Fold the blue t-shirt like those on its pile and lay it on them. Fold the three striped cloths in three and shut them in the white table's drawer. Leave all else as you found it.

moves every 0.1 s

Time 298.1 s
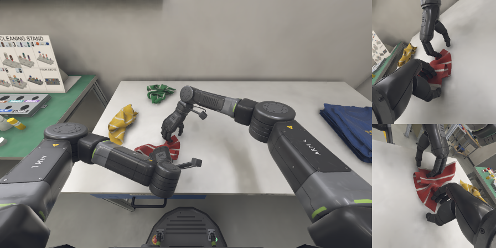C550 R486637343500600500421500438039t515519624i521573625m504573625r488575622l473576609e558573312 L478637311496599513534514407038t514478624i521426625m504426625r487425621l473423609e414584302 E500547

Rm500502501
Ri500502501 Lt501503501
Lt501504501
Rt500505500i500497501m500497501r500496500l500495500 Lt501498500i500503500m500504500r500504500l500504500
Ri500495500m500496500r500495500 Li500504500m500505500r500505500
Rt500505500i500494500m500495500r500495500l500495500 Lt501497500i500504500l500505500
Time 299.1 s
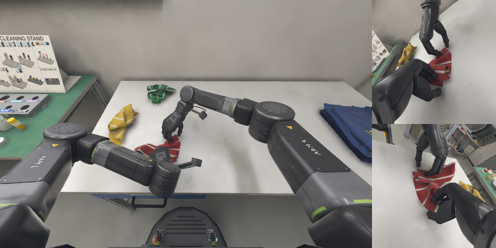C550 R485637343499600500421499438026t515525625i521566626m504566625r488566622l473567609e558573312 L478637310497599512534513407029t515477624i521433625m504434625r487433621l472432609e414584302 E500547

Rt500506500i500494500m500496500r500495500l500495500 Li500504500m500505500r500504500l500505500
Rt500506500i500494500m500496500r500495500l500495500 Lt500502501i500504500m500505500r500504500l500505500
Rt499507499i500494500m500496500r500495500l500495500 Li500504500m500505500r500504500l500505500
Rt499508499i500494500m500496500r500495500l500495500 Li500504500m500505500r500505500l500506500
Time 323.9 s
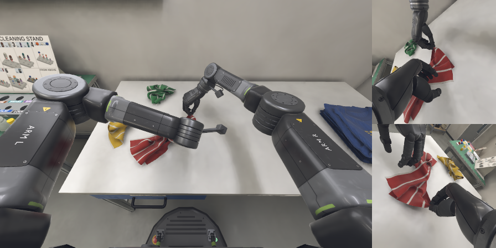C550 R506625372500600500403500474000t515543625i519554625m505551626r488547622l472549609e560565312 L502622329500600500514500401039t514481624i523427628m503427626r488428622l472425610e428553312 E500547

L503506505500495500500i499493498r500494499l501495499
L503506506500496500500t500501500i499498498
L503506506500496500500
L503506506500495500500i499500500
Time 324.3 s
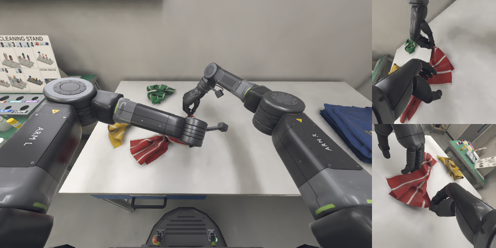C550 R506625372500600500403500474000t515543625i519554625m505551626r488547622l472549609e560565312 L503625331500600500521500402045t514484624i522424626m503424626r487424621l473422609e431556312 E500547

L502505506501495500500t501499501i499500500
L502506505501496500500
L502507504500497500500
L502508503
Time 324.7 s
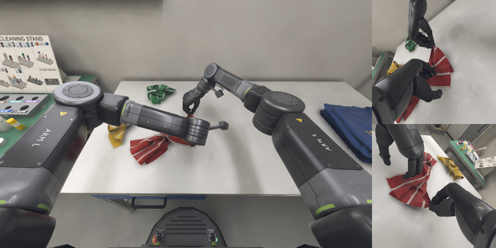C550 R506625372500600500403500474000t515543625i519554625m505551626r488547622l472549609e560565312 L504628334500600500526500404044t515483624i521424626m503424626r487423621l473422609e434559312 E500547

L501508502
L501508501
L501509501
L501509500
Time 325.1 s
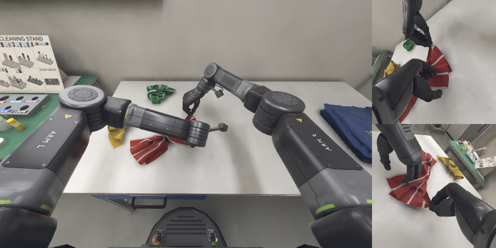C550 R506625372500600500403500474000t515543625i519554625m505551626r488547622l472549609e560565312 L504632335500600500526500403044t515483625i521424626m503424626r487423621l473422609e435561312 E500547

L501509500e504503500
L501507501
L500506500
L499507499
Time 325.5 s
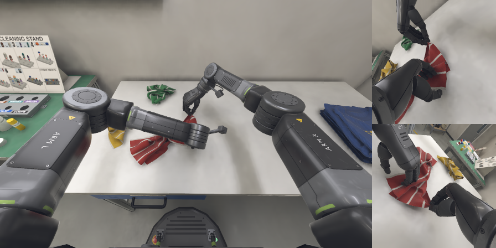C550 R506625372500600500403500474000t515543625i519554625m505551626r488547622l472549609e560565312 L505636335500600500526500403044t515483625i521424626m503424626r487423621l473422609e436563312 E500547

L499507499
L500506499
L500505499
Lm501500500
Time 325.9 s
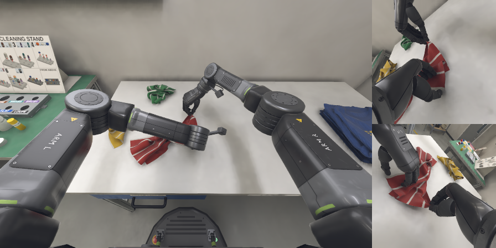C550 R506625372500600501403500474000t515543625i519554625m505551626r488547622l472549609e560565313 L505638336500600501526501403043t515483625i521424625m503424625r487423621l473422609e436564312 E500547

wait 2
Lm500499501
hold
Li501498500
Lm500498501
hold
Lt500497500i500501501m500501501r500502500l500503500
Lt500495500i500504501m500504501r500505500l500506500
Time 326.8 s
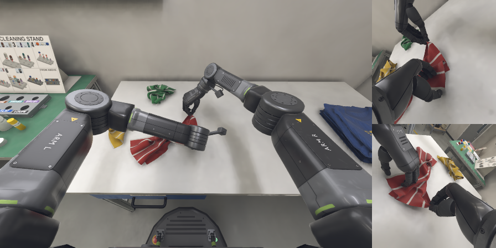C550 R506625372500600500403500474000t515543625i519554625m505551626r488547622l472549609e559566313 L505638336500600501526501404042t515482625i521425625m504425625r487424621l473422609e436564312 E500547

Lt500495500i500504500m500504500l500506500
Lt500495500i500506500m500505500r500505500l500505500
Lt500496500i500506500m500505500r500505500l500505500
Lt500495500m500504500r500505500l500505500
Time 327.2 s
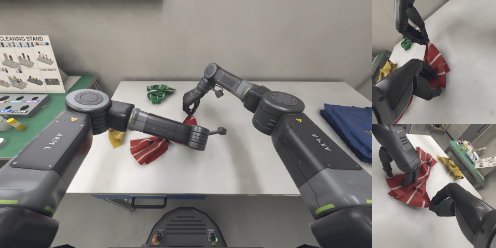C550 R506625372500600500403500474000t515543625i519554625m505551626r488547622l472549609e559565312 L505637336500600502526501404031t515476625i521430626m504430625r487431621l473430609e436564312 E500547

Lt500495500i500506500m500505500r500505500l500505500
Lt500495500i500506500m500505500r500505500l500505500
Lt499495500i500506500m500505500r500505500l500504500
Lt499495500i500506500m500505500r500505500l500504500
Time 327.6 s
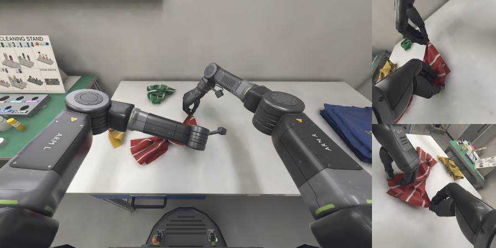C550 R506625372500600500403500474000t516543625i519554625m505551626r488547622l472549609e559565313 L505637336501600502526501403021t516471625i521434626m504435625r487436621l473436609e436564312 E500547

Lt500495500i500501500m500505500r500505500l500504500
Lt500495500m500505500r500505500l500504500
Lt500495500m500505500r500505500l500504500
Lt500495500m500505500r500505500l500504500
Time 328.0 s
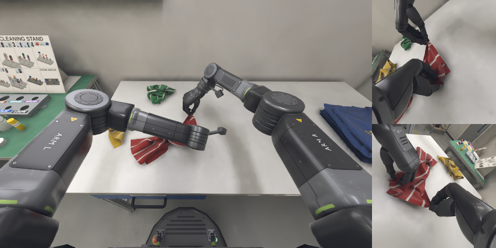C550 R506625372500600500403500474000t516543625i519554625m505551626r488547622l472549609e559565313 L505637336501600501526501403011t515465625i521436626m504441625r487443622l472441609e436564312 E500547

Lt500494500m500505500r500505500l500504500
Lt500494500m500505500r500505500l500505500
Lt500493500m500505500r500505500l500505500
Lm500505500r500505500l500505500
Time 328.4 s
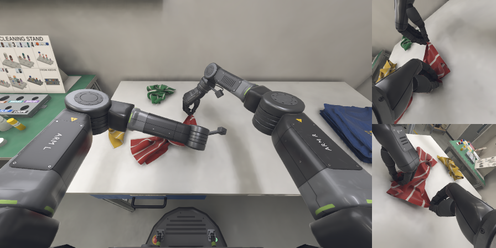C550 R506625372500600500403500474000t516543625i519554625m505551626r488547622l472549609e559565313 L505637336501600501526501403002t515459625i521436625m504447626r487449622l472446609e436564312 E500547

Lt500494499l500504500
Lt501484494i500509498m501506498r500498500l500499500
Lt503470487i500515495m501509495r500497500
Lt504460478i499520492m501513493r500498500
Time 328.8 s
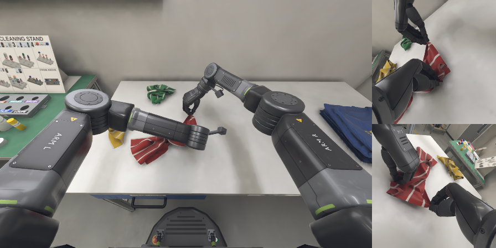C550 R506625372500600500403500474000t515543625i519554625m505551626r488547622l472549609e559565313 L505637336500600501526501403000t516455625i521440625m504448626r487451622l472449609e436564312 E500547

Lt504462479m501512494
L499504498
Lt505468482m501504498l501501500
Li499519493
hold
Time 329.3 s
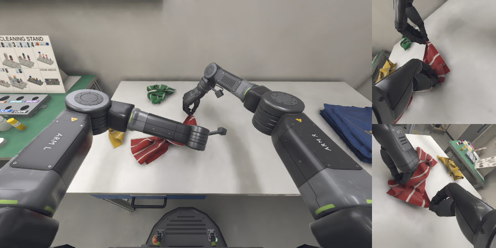C550 R506625372500600500403500474000t515543625i519554625m505551626r488547622l472549609e559565313 L505638336501600501526501403000t515448623i521439625m504456622r487450622l473449609e436564312 E500547

hold
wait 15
L499501498
L498498498
L498494497499501501500
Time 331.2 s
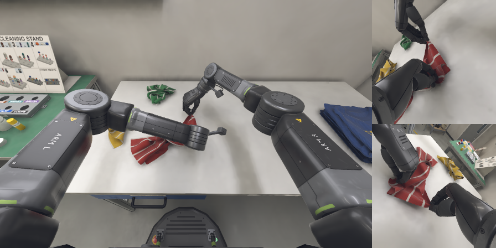C550 R506625372500600500403500474000t515543625i519554625m505551626r488547622l472549609e559565312 L505637335501600500526500403000t515441620i522441625m504456622r487450622l473449609e436564312 E500547

L499488496500502500500t505477486r500501500
L499485495500502500500m501504499
L499485496500502500500
L499486496500502500500e497489501
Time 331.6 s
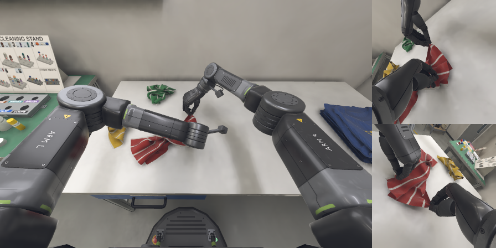C550 R506625372500600500403500474000t515543625i519554625m505551626r488547622l472549609e560565312 L504632334500600500523500403000t516441620i523439625m505459621r487451622l473449609e434561312 E500547

L499486497t502487493i498514495m499497501r500498500l500499500
L499488497500501500500t501491493l500498500
L499491498500501500500
Lt502494495i497512496m500497502
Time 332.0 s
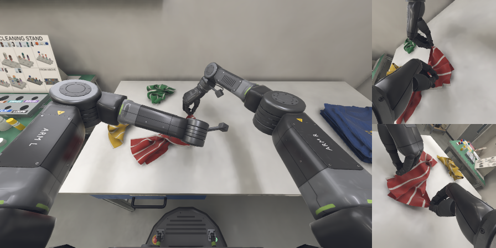C550 R506625372500600500403500474000t515543625i519554625m505551626r488547622l472549609e560565312 L504627333500600500522500402000t515441619i523440625m505458620r487449622l473447609e433557312 E500547

Lt502492494i498512496m499497502
L500499499t501500498i499507498m499494503
Lt500508502i500503500m499492504
Lt500512503i499500501m499491504
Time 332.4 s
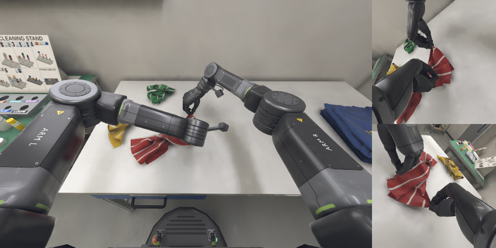C550 R506625372500600500403500474000t515543625i519554625m505551626r488547622l472549609e560565312 L504627333500600500521500402000t515445619i523440626m505459620r487449622l473447609e433557312 E500547

hold
hold
Lt498506502i500501500
hold
hold
Li500501499
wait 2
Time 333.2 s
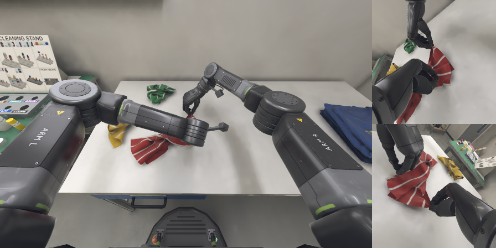C550 R506625372500600500403500474000t515543625i519554625m505551626r488547622l472549609e560565312 L504627333500600500521500402000t516451620i522440626m504452623r487449622l473447609e433557312 E500547

hold
Lt497512503i500503501m499496502
Lt497509503i500506501
Li499508499m500497501
Lt499502501i499507499
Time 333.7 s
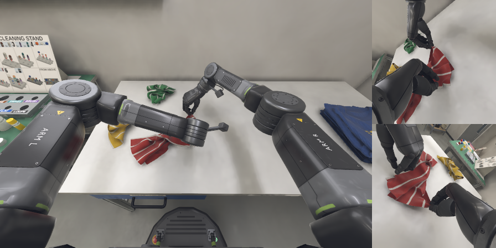C550 R506625372500600500403500474000t515543625i519554625m505551626r488547622l472549609e560565312 L504627333500600500521500402000t514460623i522446627m503449625r487449622l473447609e433557312 E500547

Lt500500501
Lt501499501
Lt501498501m500501501
Lt501496498i500504499m501500500
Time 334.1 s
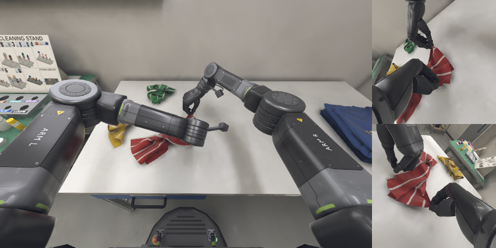C550 R506625372500600500403500474000t516543625i519554625m505551626r488547622l472549609e560565312 L504627333500600500521500402000t514460624i521449626m504449625r487449622l473447609e433557312 E500547

Lt503482492i499511496m501504498
Lt505470485i498518492m501508496
Lt504476488i498514493m500507497
Lt503486494i499509496m500504498
